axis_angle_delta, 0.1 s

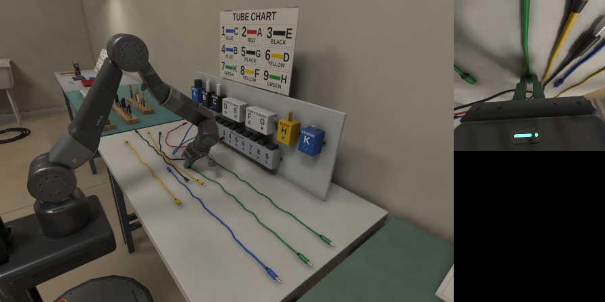R 530 40 876, -14 56 -82, -97 -23 0, 12. Base. Camera 106 -821 1422, 53 72 -45, 81 -59 1

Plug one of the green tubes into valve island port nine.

position: 0.0 0.0 0.0; gripper: 0.0
base: 0.0 0.0 0.0
